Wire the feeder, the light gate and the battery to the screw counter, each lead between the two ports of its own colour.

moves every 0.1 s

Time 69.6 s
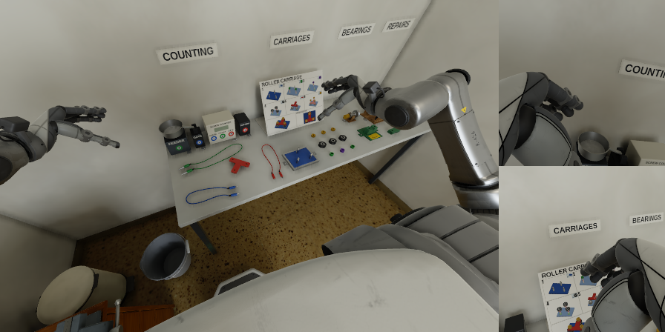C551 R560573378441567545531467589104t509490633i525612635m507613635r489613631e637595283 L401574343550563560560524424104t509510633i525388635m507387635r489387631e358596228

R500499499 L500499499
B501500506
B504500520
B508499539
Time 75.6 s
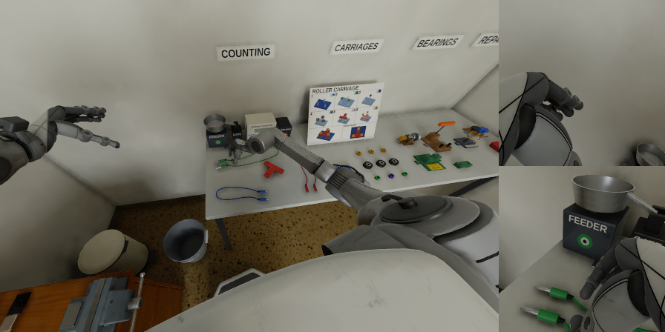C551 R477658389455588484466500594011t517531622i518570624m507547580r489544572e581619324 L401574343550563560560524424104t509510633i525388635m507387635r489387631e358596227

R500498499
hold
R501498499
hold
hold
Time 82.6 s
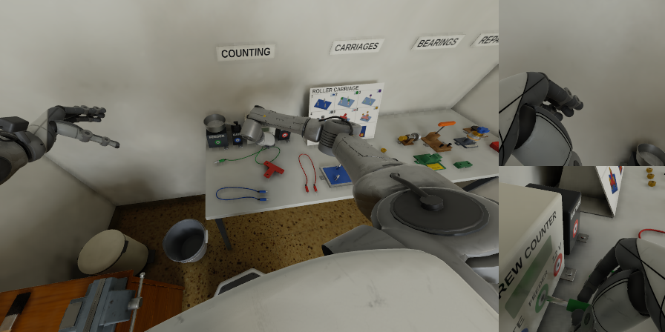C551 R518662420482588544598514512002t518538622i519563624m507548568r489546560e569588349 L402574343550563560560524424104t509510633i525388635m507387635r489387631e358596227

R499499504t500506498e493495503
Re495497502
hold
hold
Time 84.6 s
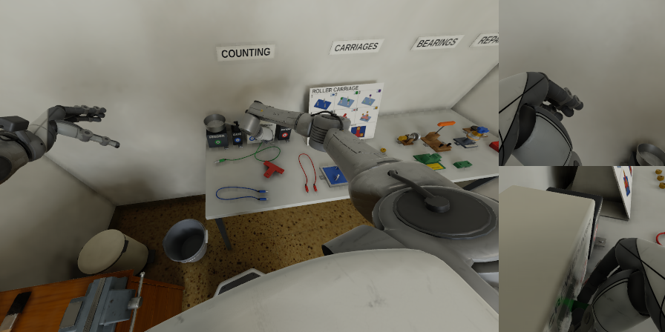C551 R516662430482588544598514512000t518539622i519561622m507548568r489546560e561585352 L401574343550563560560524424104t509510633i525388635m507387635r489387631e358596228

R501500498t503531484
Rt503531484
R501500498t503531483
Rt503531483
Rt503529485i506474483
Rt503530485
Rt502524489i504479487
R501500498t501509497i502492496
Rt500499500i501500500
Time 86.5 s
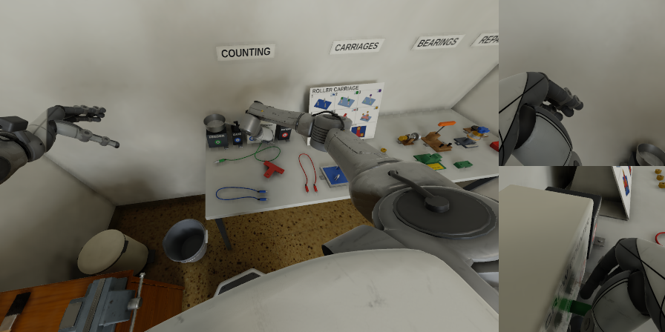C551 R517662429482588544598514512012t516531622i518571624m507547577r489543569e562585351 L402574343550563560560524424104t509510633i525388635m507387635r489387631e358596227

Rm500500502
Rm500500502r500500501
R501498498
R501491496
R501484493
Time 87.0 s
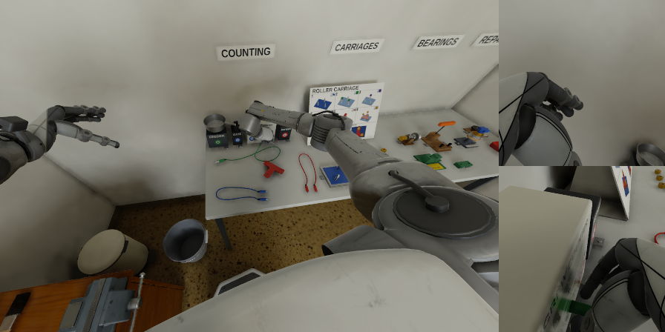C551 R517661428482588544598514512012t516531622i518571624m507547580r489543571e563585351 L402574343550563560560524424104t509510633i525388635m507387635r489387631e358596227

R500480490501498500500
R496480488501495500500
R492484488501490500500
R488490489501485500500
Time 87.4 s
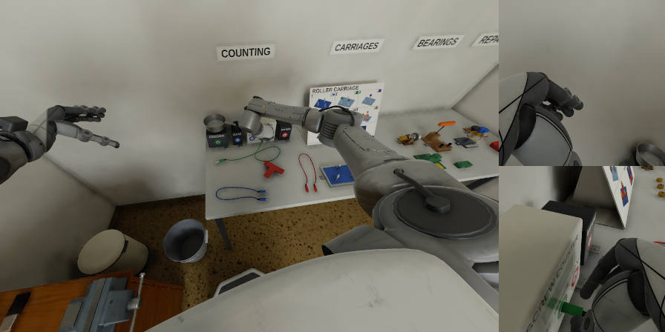C551 R515653424479587544597514520012t516531622i518571624m507547580r489543571e569581351 L402574343550563560560524424104t509510633i525388635m507387635r489387631e358596227

R487494490501482499500
R486495490501481499500
R485495490501480500500
R486496490501480500500
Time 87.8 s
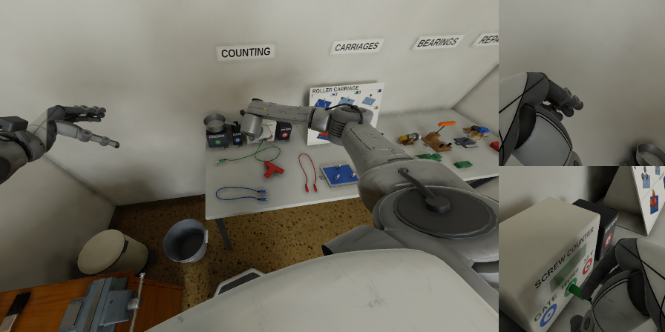C551 R509651420470587539590512542012t516531622i518571624m507547580r489543571e574578351 L402574343550563559560524424104t509510633i525388635m507387635r489387631e358596227

R486496490502480500500
R485496490502481499500
R485497490501481499500e508500497
R484497490501481500500
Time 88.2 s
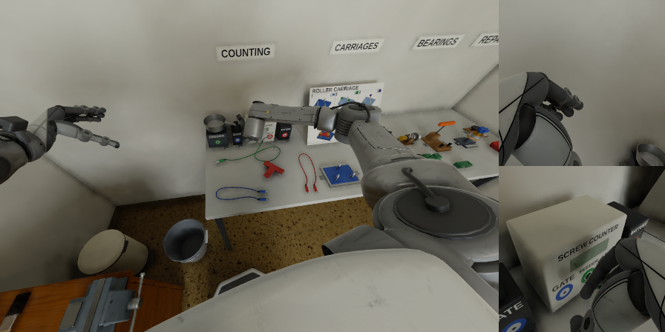C551 R502650416461587532575510566012t516531622i518571624m507547580r489543571e578577350 L402574343550563560560524424104t509510633i525388635m507387635r489387631e358596227

R485499490502481500500
R485499490502481500500
R485500490501480500500
R485501491501480500500
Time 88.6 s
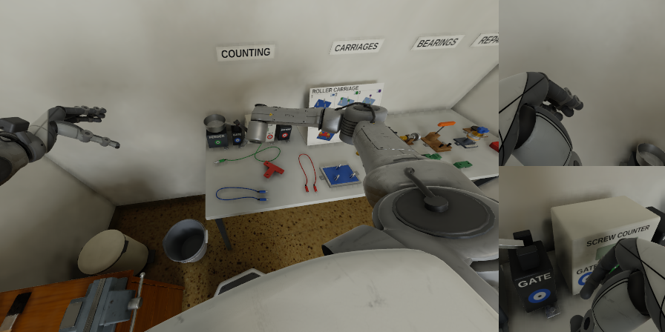C551 R495650412454586521553508584012t516531622i518571624m507547580r489543571e582576350 L402574343550563559560524424104t509510633i525388635m507387635r489387631e358596227

R485502491502481500500
R484502490502481500500
R484504490502480500500
R485505491501481500500
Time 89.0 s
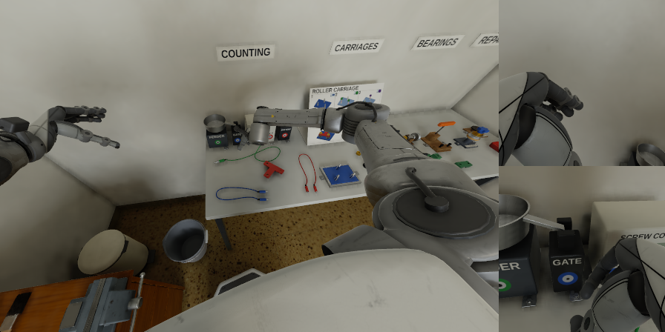C551 R487652407450586508524505597012t516531622i518571624m507547580r489543571e582575349 L402574343550563560560524424104t509510633i525388635m507387635r489387631e358596227

R485505491501481500500
R485505491501481500500
R485506491502480499500
R485506491502480499500
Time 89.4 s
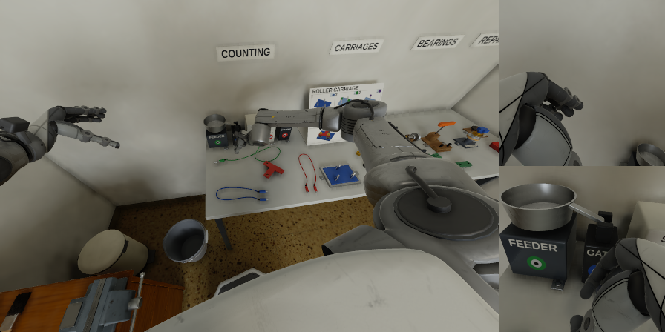C551 R480655403451587496496503600012t516531622i518571624m507547580r489543571e580574351 L402574343550563560560524424104t509510633i525388635m507387635r489387631e358596227

R486506491501482500500
R487505492501484500500
R489504492501486500500
R491503494501488500500
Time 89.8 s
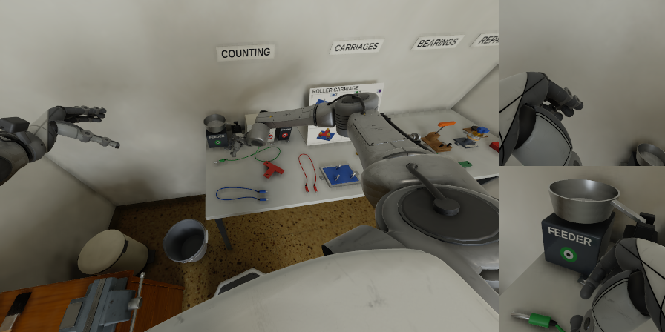C551 R475657400453587487474501597012t516531622i518571624m507547580r489543571e575570353 L402574343550563560560524424104t509510633i525388635m507387635r489387631e358596227

R494502495500492500500
R497500496500495500500
hold
R500499498
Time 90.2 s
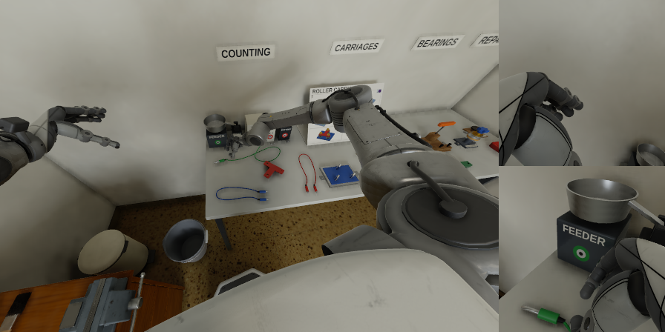C551 R473658399455588482464500593012t516531622i518571624m507547580r489543571e571567354 L402574343550563560560524424104t509510633i525388635m507387635r489387631e358596227

hold
hold
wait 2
R500499497
R501499496
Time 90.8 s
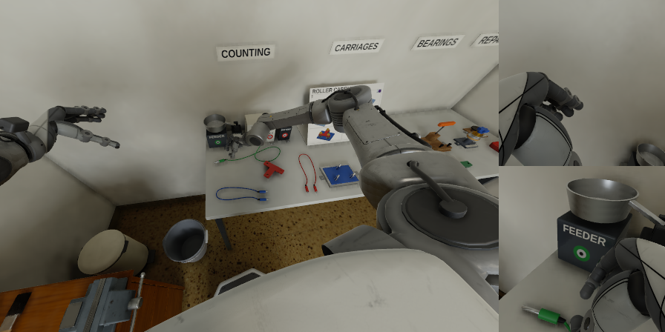C551 R473658399455588482464501593012t516531622i518571624m507547580r489543571e571567354 L402574343550563560560524424104t509510633i525388635m507387635r489387631e358596227

hold
hold
hold
R495502496
R490506495
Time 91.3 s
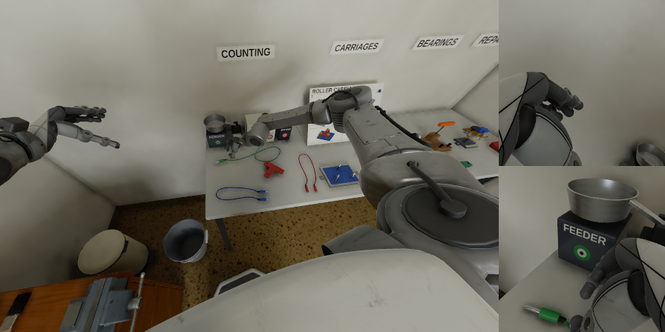C551 R473658398455588482464501593012t516531622i518571624m507547580r489543571e571568354 L402574343550563560560524424104t509510633i525388635m507387635r489387631e358596227

R485511493
R483514492
R484515492
R489514494
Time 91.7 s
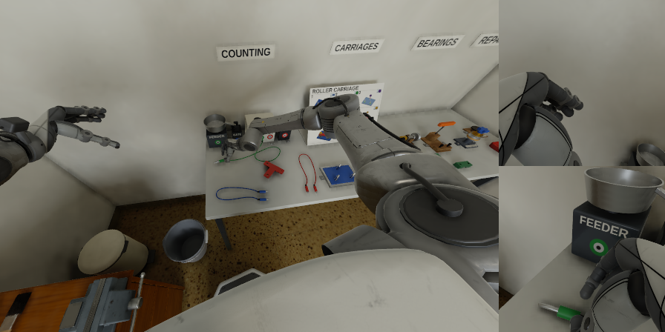C551 R466664396455588482464501593012t516531622i518571624m507547580r489543571e565574354 L402574343550563560560524424104t509510633i525388635m507387635r489387631e358596227

R493512496
R496512497t500501500i500498500
R498510498t501504500i501495500
R499508498i501494500
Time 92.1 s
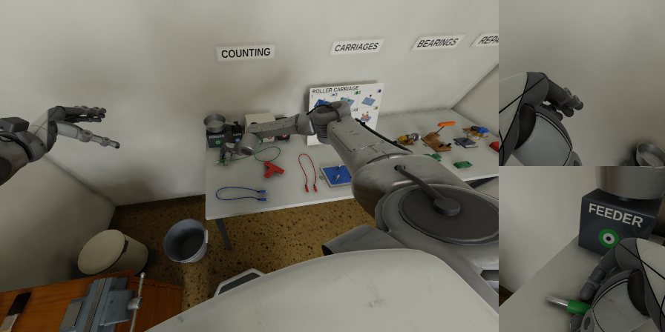C551 R463670395455588482464501593010t517532622i518569624m507547580r489543571e562578353 L402574343550563560560524424104t509510633i525388635m507387635r489387631e358596227

R500504498t501504500i501494499
R501503497t500504500i500495500
Rt501504500i500496500
Rt500500501i500501501
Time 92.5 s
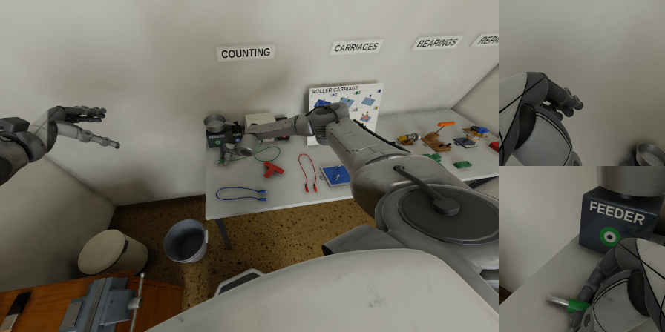C551 R463671395455587482464500593003t517536622i519564623m507547580r489543571e561579354 L401574343550563560560524424104t509510633i525388635m507387635r489387631e358596227

Rt500503499i501496498m500500499r500500499
Rt500508497i501492496m500500497r500500497
Rt501512496i502488494m500500496
Rt501512497r500500497
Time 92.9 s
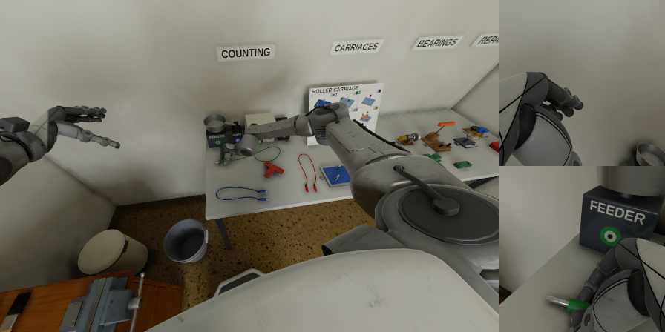C551 R463671395455588482464500593001t518537621i519562622m507547577r489543569e561579353 L401574343550563560560524424104t509510633i525388635m507387635r489387631e358596227

Rt501512497m500500497r500500497
Rt501511497m500500497r500500497
R501500499501500500500t501511497m500500497r500500497
R501493499t501511497m500500497r500501497
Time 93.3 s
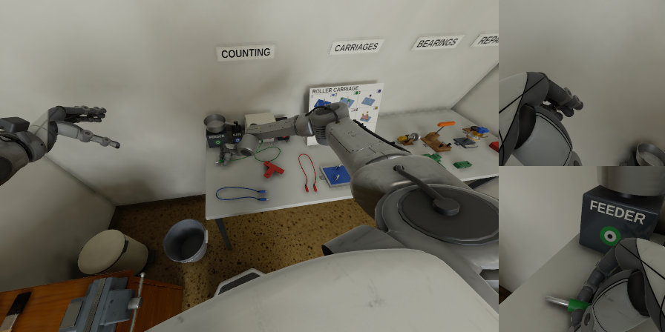C551 R463671395455588482464500593001t518538621i519562622m507547574r489543565e561579353 L401574343550563560560524424104t509510633i525388635m507387635r489387631e358596227

R501486498500501500500t501511496m500500497r500501497
R501480499500502501500t500509497i501491496m500500497r500501497
R501480500499504501500t500505498i501495498m500500497
R500485499497509501500t500503499i501496499m500501497r500501498
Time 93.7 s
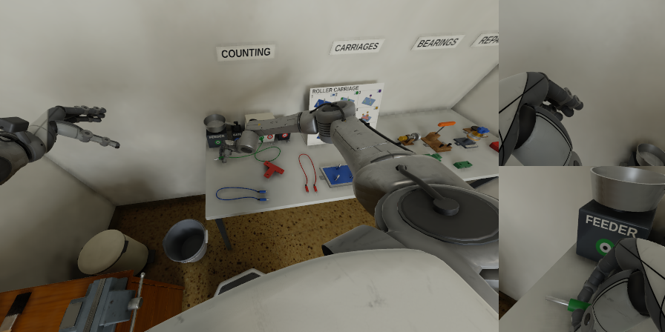C551 R463664396454587484467500594001t518538621i519562623m507547570r489544562e565577353 L402574343550563560560524424104t509510633i525388635m507387635r489387631e358596227

R500491499496514502500t500504499
R500495500496518502500t500505499i500495498r500502499
R500494501496519502500t500504499i500496498m500501499
R500494501496519503500t500506498i500494497
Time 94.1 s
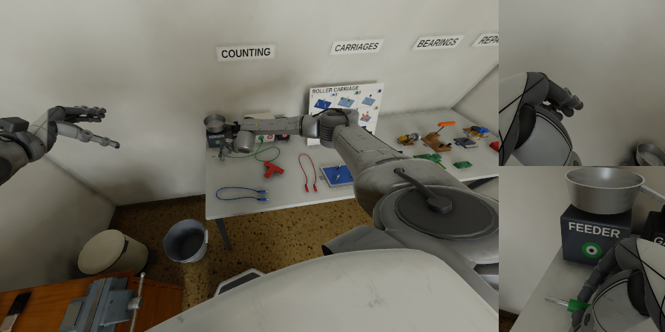C551 R462661396449585489489506599002t517537622i519562623m507548568r489546560e567582351 L402574343550563559560524424104t509510633i525388635m507387635r489387631e358596227

R500494501495520503500t500507498i501493497
R500494501495519502500t500508497i501492496
R499494501496519502500t501510497i502490495
R499495502496519502500t500511496i502489494
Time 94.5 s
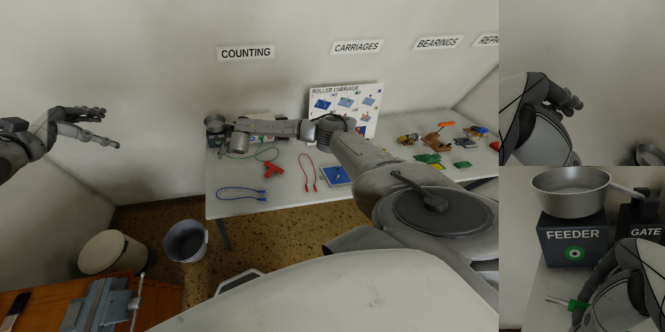C551 R462659397444583499517513598002t518537621i519562623m507549567r489546560e566586350 L402574343550563560560524424104t509510633i525388635m507387635r489387631e358596227

R499496501495519502500t500511496
R498496501495519502500t501512496i503488494
R498496502496519502500t500512496i502488494
R498497503496519502500t501512496
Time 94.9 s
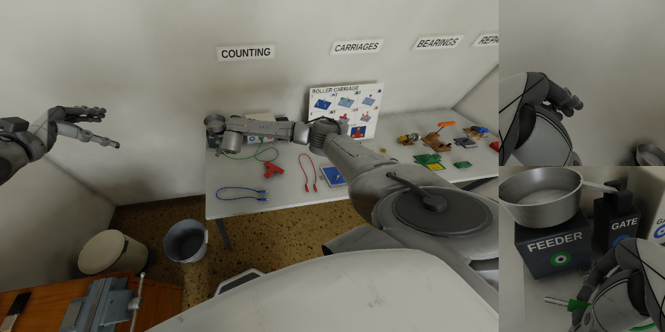C551 R461658399442581509542521588001t518538621i520562623m507549567r489546560e561589349 L402574343550563560560524424104t509510633i525388635m507387635r489387631e358596227

R499498504496519502500t500512496
R498500503495519503500t500511497i502489495
R498501503495519503500t500509497i502491496
R498502503495519502500t500511496i502489495
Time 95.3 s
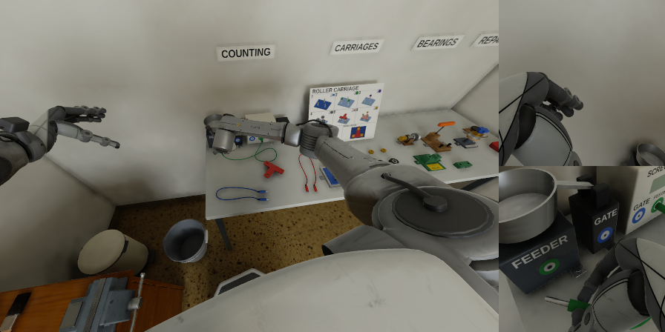C551 R460658401443580519564529571001t518538622i519562623m507549567r489546560e554591349 L402574343550563560560524424104t509510633i525388635m507387635r489387631e358596227

R498502502496519502500t500509497i502490496
R498503502496519502500t500505499i501494498
R499504502495519502500t500504499i501495498e475497500
R499503502495519502500t500505498e474492502
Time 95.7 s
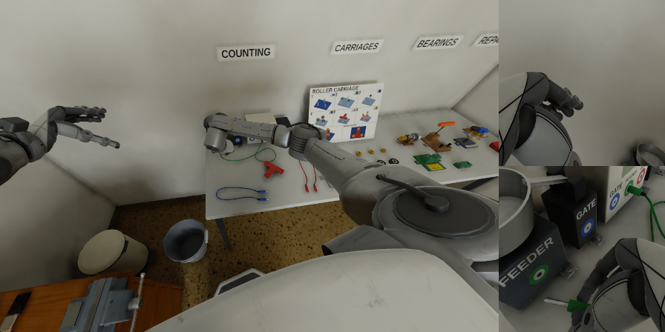C551 R459660403447580529580535549002t518537622i519562624m507549567r489546560e545592348 L402574343550563560560524424104t509510633i525388635m507387635r489387631e358596227

R499502502496519502500t500506498i501494497
R499503502496518502500t500507497i501492496
R499503501495517502500t500506498i501494497
R499502501496514502500t500505498
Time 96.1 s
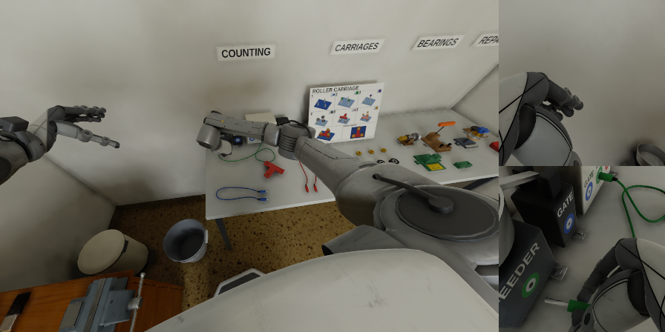C551 R459661404454581537588540524002t518537622i519562624m507549567r489546560e536591347 L402574343550563560560524424104t509510633i525388635m507387635r489387631e358596227

R500501501498511502500t500505499
R500501500499508501500t500505499
R501500500499505500500t500505499
R501499500499503500500t500505498
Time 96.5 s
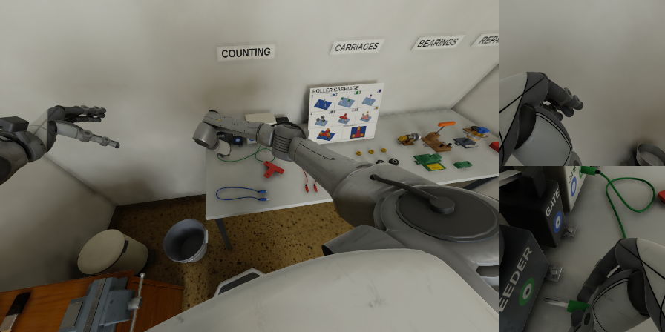C551 R458662405457581540590542511002t517537622i519562624m507549567r489546560e532591346 L402574343550563560560524424104t509510633i525388635m507387635r489387631e358596227

hold
hold
hold
hold
hold
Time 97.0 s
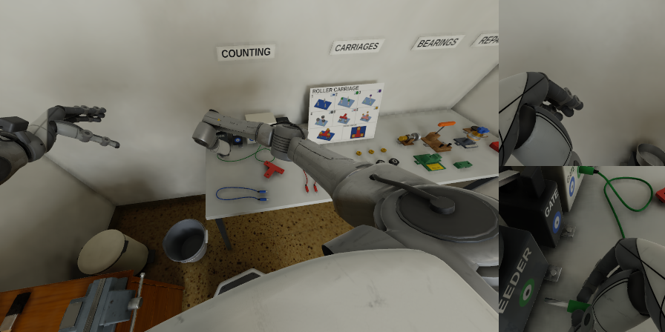C551 R458662405458581540590542510002t517537622i519562623m507549567r489546560e531591346 L402574343550563560560524424104t509510633i525388635m507387635r489387631e358596227

R502499501
hold
hold
hold
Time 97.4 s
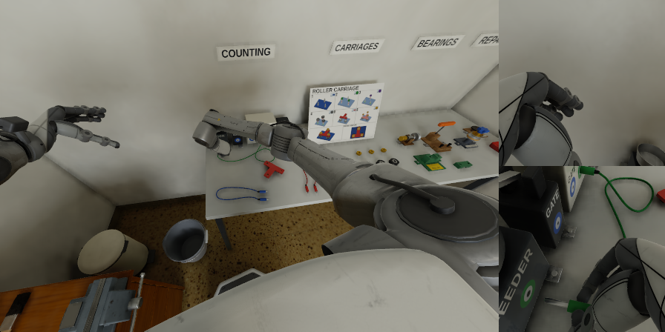C551 R458662405458581540590542510002t517537622i519562623m507549567r489546560e531591346 L402574343550563560560524424104t509510633i525388635m507387635r489387631e358596227

R501499504500501500500
R501499509500502501500
R500500510
R500500508500501500500
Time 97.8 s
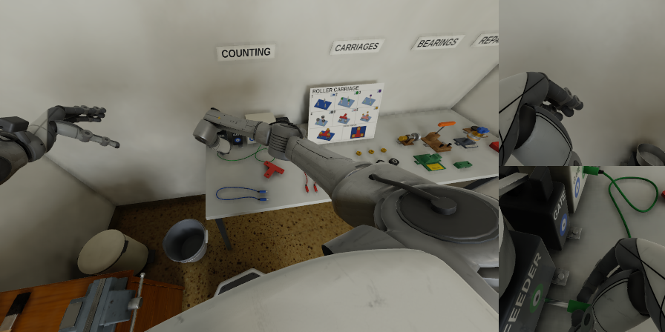C551 R458662409458581541590542508002t517537622i519562623m507549567r489546560e529590346 L402574343550563560560524424104t509510633i525388635m507387635r489387631e359596227

R500499506e488492500
R500498505e489491501
R501498505e491492501
R501498504e492497499
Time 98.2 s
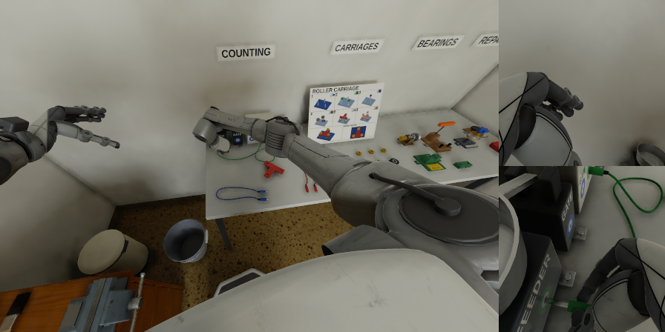C551 R458662411459581541590542508002t517537622i519562623m507549567r489546560e526587347 L402574343550563560560524424104t509510633i525388635m507387635r489387631e359596227

hold
hold
hold
R501499504t501507498i501493497m500500501
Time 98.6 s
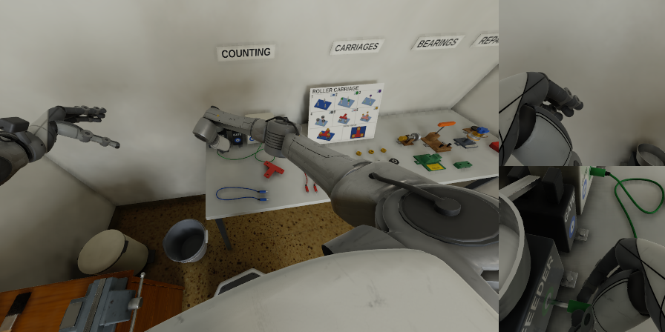C551 R458662412459581541590542508002t517537622i519562623m507549567r489546560e526587346 L402574343550563560560524424104t509510633i525388635m507387635r489387631e359596227

R500499508t501512496i502489494r500500501
R499499510t501514495i502487493
R500500511t501516494i502485491
R500500512t502518493i503483491r500500499
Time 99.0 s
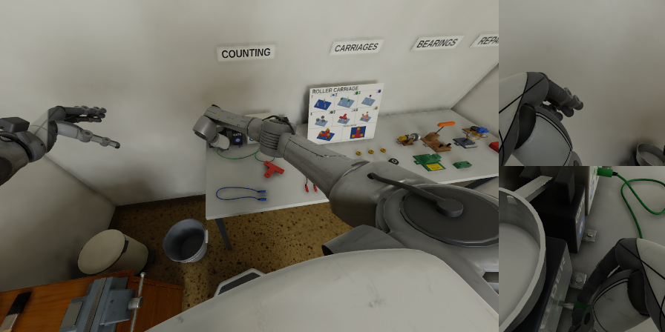C551 R457662416458581541590542508001t518538621i519561622m507549568r489546561e522586346 L402574343550563560560524424104t509510633i525388635m507387635r489387631e358596228

R500500514t502522491i504481489
R499500513t503525489i505478487m500500499
R500500512t503528487i505476484
R501500508t503530485i506473482
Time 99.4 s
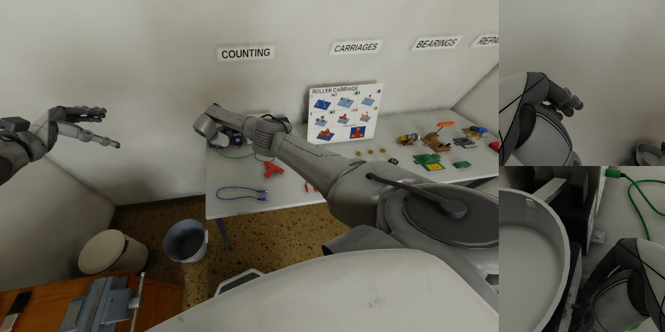C551 R456662420459581541590542508000t518539621i519561622m507549568r489546560e516584346 L402574343550563560560524424104t509510633i525388635m507387635r489387631e358596228

R501500507t503530485
Rt503530485
Rt503530485
Rt503530485
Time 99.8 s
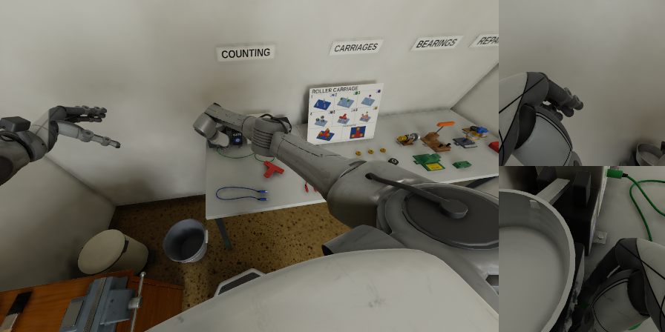C551 R456662421458581541590542508000t518538621i519560622m507549567r489546560e515584345 L402574343550563560560524424104t509510633i525388635m507387635r489387631e358596228

R502499501t503530485
R502499500t503530485
R502499499t503530485i506473481
Rt502523490i504479487
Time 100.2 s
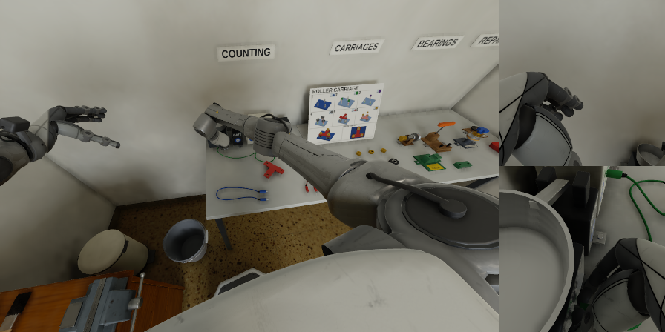C551 R456662420458581541590542508000t518538621i519560622m507549567r489546560e517584345 L402574343550563560560524424104t509510633i525388635m507387635r489387631e359596228

Rt501508497i502492496
Rt500499500i499500500
Ri499501500
Rt500499500
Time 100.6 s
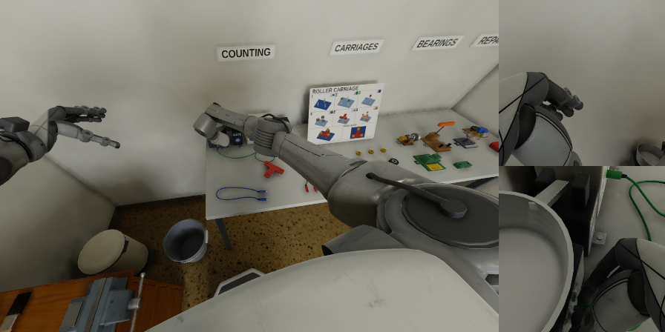C551 R456662420459581541590542508003t517536622i519562622m507549567r489546560e517584345 L402574343550563560560524424104t509510633i525388635m507387635r489387631e358596227

Ri500501500
Rt500498500i500503500
Rt499495500i499507500m500499504r500499503
Rt499493501i499508501m500498507r500499506
Rt499493501i499505501m500499509r500499507
